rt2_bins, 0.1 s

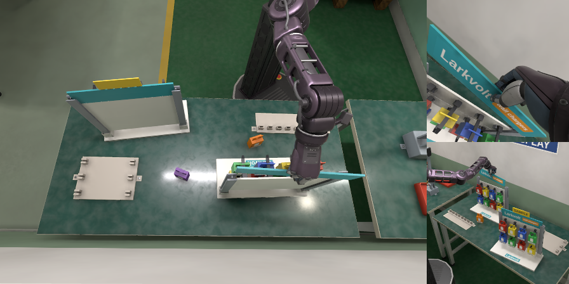R 485 -634 380, 3 -2 -100, 80 -60 3, 0, tips 13 33 105, 19 46 105, 5 45 106, -8 33 50, -17 32 45. Base. Camera 438 -897 920, -25 23 -94, 59 80 4

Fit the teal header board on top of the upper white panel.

0 128 128 127 125 128 132 255 128 128 128 128 128 128 128 128 128 128 128 128 128 128 128 128 128 128
